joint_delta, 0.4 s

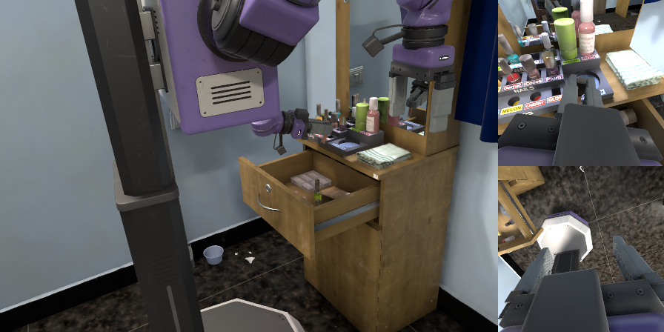R joints 153 47 26 135 -47 -69 77, 366 -214 919, 0 0 -100, 0 -100 0, 94. L joints 94 34 10 119 -66 107 -73, 450 264 738, 96 -8 -28, -15 -96 -22, 14. Torso joints 699. Base. Camera -116 -764 1159, 26 87 -41, 94 -33 -9

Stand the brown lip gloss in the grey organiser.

R500499500500501500500500 L441538563425429644518486 B500500500
